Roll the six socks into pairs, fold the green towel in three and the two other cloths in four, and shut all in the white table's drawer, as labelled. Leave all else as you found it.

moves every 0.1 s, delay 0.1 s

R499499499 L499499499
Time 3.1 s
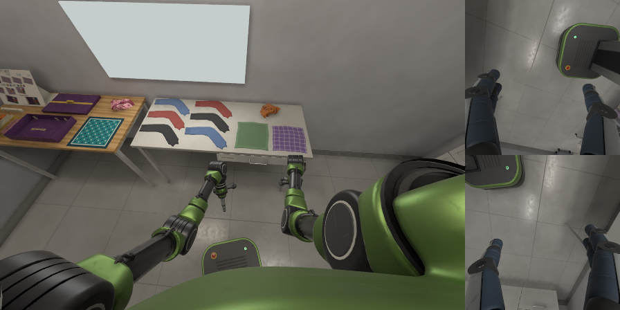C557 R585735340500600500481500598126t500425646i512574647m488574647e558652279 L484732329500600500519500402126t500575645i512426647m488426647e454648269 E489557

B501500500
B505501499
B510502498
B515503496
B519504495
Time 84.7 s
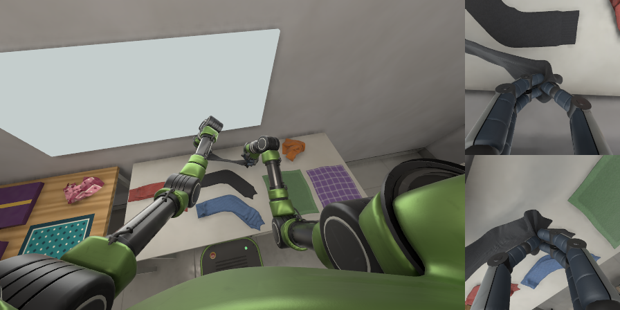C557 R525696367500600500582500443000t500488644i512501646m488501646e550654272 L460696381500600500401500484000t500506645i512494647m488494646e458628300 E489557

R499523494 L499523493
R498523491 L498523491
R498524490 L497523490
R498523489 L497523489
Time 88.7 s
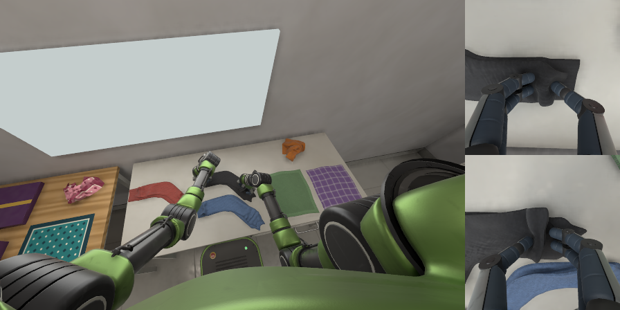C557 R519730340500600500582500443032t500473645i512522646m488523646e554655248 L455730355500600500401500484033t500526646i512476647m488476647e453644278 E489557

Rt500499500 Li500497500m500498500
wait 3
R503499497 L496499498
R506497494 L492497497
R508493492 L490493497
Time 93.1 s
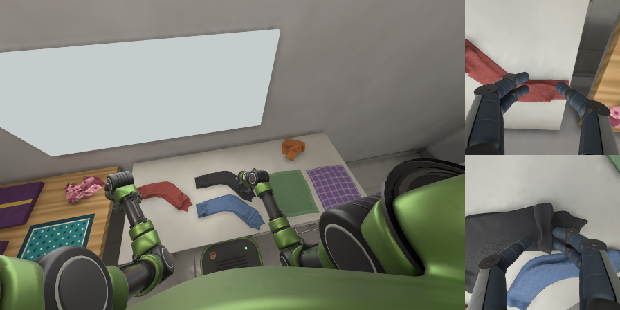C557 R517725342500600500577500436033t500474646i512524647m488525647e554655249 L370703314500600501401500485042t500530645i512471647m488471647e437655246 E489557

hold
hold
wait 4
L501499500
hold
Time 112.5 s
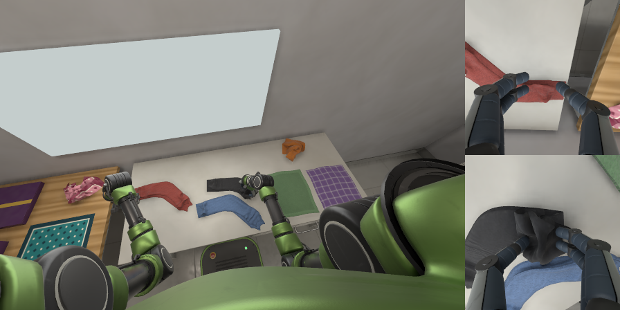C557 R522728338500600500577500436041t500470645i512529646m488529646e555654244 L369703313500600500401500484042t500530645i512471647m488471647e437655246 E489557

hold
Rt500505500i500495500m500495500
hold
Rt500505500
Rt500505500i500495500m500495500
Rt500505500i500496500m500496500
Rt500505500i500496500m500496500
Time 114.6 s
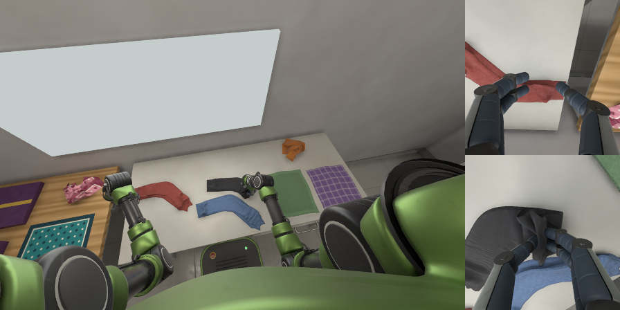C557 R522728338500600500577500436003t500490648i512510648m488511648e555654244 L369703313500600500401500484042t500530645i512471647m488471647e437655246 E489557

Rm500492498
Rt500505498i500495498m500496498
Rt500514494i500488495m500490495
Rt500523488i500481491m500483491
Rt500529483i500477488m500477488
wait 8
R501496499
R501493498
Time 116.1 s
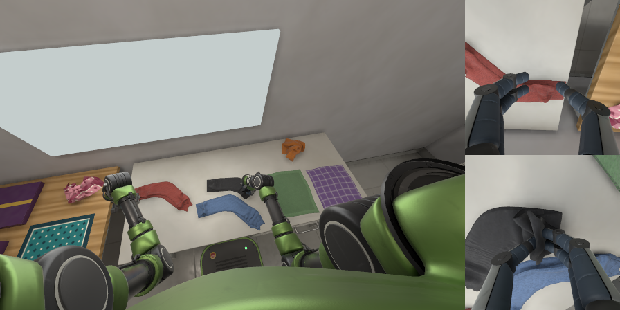C557 R522728338500600500577500436001t500489646i512506647m488508647e555654244 L369703313500600500401500484042t500530645i512471647m488471647e437655246 E489557

R502489497
R503486497
R505485497
R507485496
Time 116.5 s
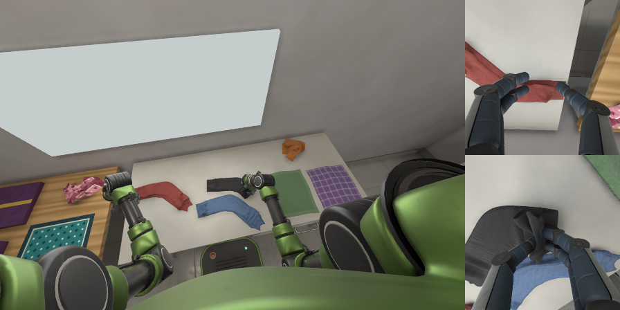C557 R523725337500600500577500436001t500489646i512506647m488508647e555654243 L369703313500600500401500484042t500530645i512471647m488471647e437655246 E489557

R509488494
R510490493
R512494492
R513497491
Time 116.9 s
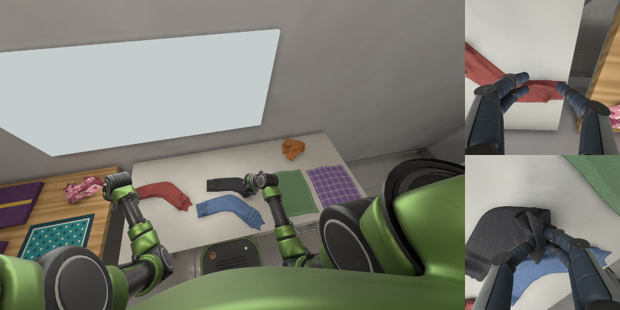C557 R525721335500600500577500436000t500489646i512506647m488508647e555654240 L369703313500600500401500484042t500530645i512471647m488471647e437655246 E489557

R514500490
R515501490
R515501491
R515501491
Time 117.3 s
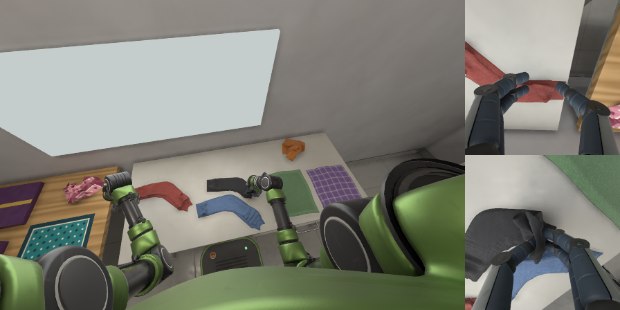C557 R530721333500600500577500436000t500489646i512506647m488508647e554653237 L369703313500600500401500484042t500530645i512471647m488471647e437655246 E489557

R514502490
R514502490
R514504490
R513505490
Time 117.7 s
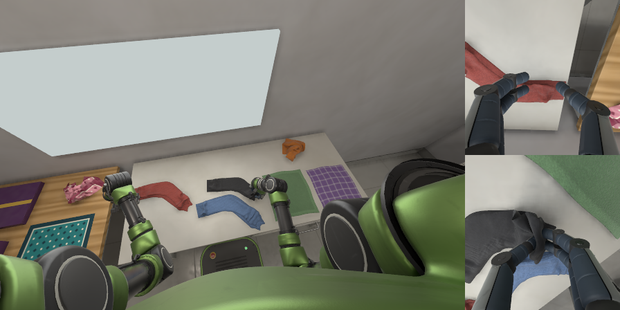C557 R535721329500600500577500436000t500489646i512506647m488508647e553652233 L369703313500600500401500484042t500530645i512471647m488471647e436655246 E489557

R513506491
R512507491
R510509493
R507512494
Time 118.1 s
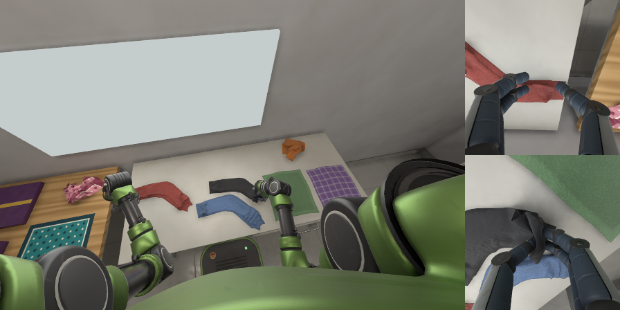C557 R539724327500600500577500436000t500489646i512506647m488508647e551652231 L369703313500600500401500484042t500530645i512471647m488471647e436655246 E489557

R504514497
R501515500
R499512501
R498509502
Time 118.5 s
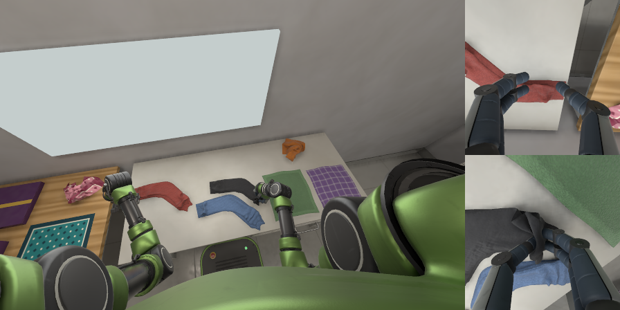C557 R540728326500600500577500436000t500489646i512506647m488508647e551652231 L369703313500600500401500484042t500530645i512471647m488471647e436655246 E489557

hold
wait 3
R500500499t500524487i500483491m500482491
Rt500506495i500500497m500499496
Rt500485499i500519500m500518499
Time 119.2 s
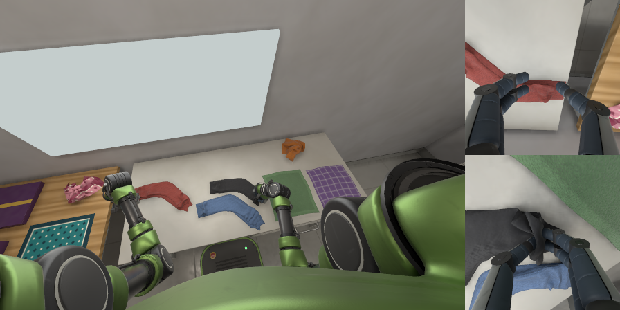C557 R539730327500600500577500436001t500489646i512506647m488508647e551652232 L369703313500600500401500484042t500530645i512471647m488471647e436655246 E489557

Rt500477500i500523500m500519500
Rt500474500i500526500m500526500
Rt500486500i500515500m500515500
Rt500495500i500506500m500507500
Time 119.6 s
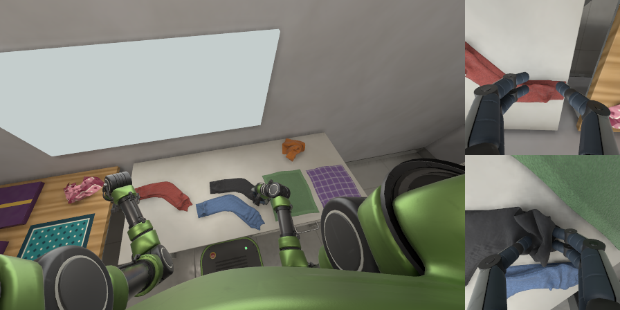C557 R539730327500600500577500436039t500470646i512527647m488526647e551652232 L369703313500600500401500484042t500530645i512471647m488471647e436655246 E489557

hold
Rt500501500
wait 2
R502497498
R503493497
R505489496
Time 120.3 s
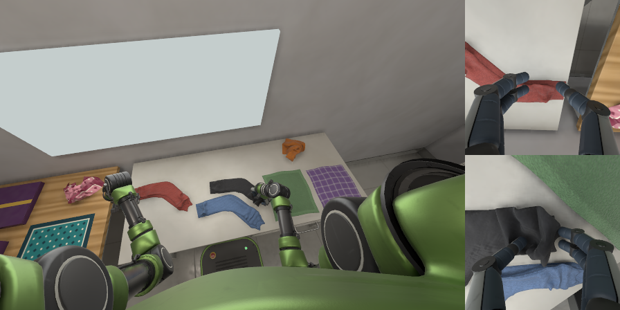C557 R539730327500600500577500436050t500466645i512533647m488533647e551652232 L369703313500600500401500484042t500530645i512471647m488471647e436655246 E489557

R506487495
R507486494
R506485494
R506485494
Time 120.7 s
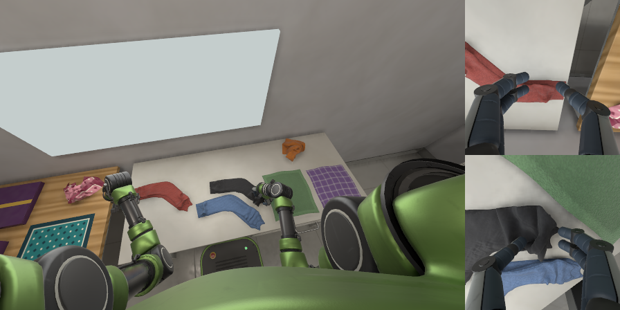C557 R541725325500600500577500436050t500466645i512533647m488533647e550651229 L369703313500600500401500484042t500530645i512471647m488471647e436655246 E489557

R506485495
R505487496
R503490497
hold
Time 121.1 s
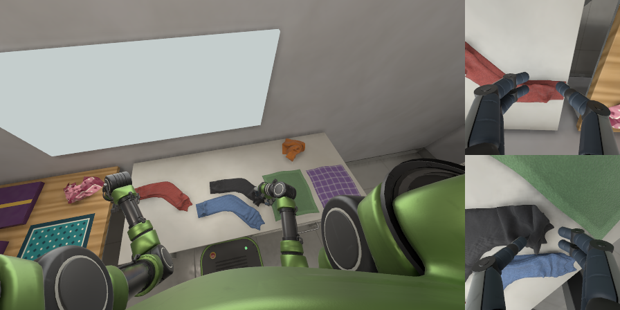C557 R543721324500600500577500436050t500466645i512533647m488533647e550651228 L369703313500600500401500484042t500530645i512471647m488471647e436655246 E489557

hold
hold
hold
R499501500500503500500
R496503500500507500500
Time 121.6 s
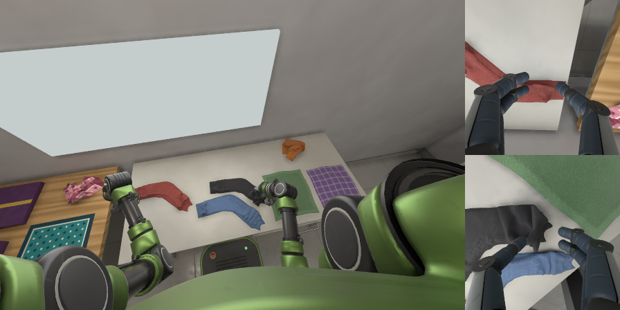C557 R543720324500600500577500436050t500466645i512533647m488533647e549651228 L369703313500600500401500484042t500530645i512471647m488471647e436655246 E489557

R493506500500511500500
R491509500500513500500
R492511501501511500500
R494513501501508500500
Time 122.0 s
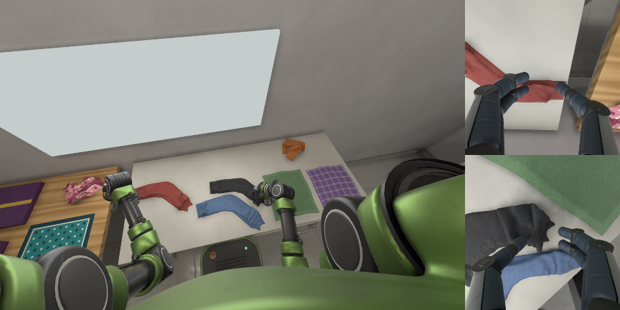C557 R541722324500600499569499427050t500466645i512533647m488533647e552650227 L369703313500600500401500484042t500530645i512471647m488471647e436655246 E489557

R497514500
R499515499
R500515499
R500514499
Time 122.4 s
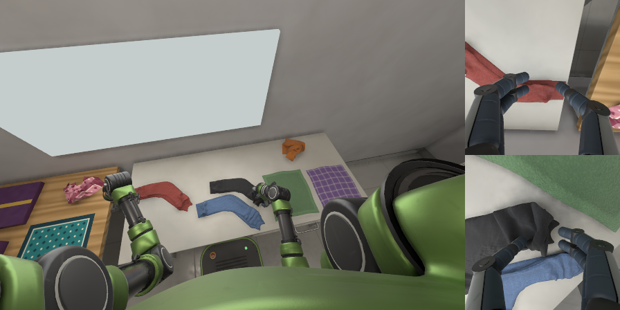C557 R539727324500600500565500424050t500466645i512533647m488533647e552651227 L369703313500600500401500484042t500530645i512471647m488471647e436655246 E489557

R500512499
R501509499
hold
R501502499
